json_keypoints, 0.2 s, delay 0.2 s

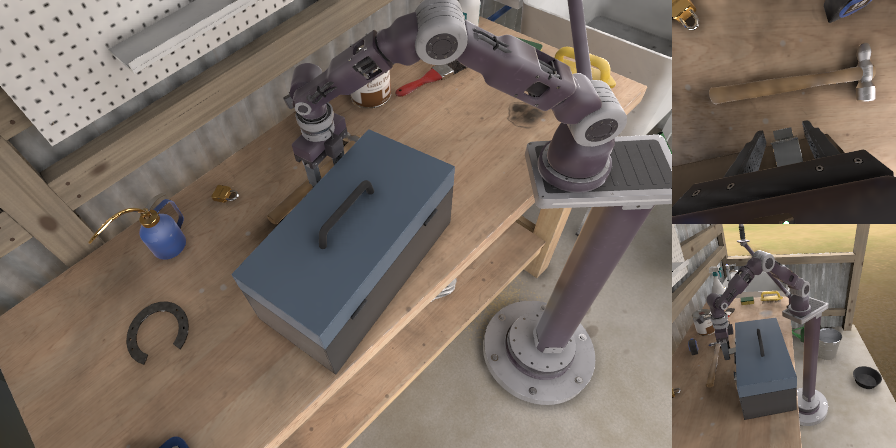R 593 -19 80, 0 0 -100, -57 -82 0, 62. Camera 428 665 871, 15 -57 -81, -99 -6 -14
{"arm": {"points": [593.2, -19.2, 199.6, 616.4, 14.6, 79.6, 570.0, -52.9, 79.6]}}

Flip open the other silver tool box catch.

{"arm": {"points": [606.0, 3.2, 253.4, 633.0, 39.0, 134.8, 586.6, -28.5, 132.1]}}
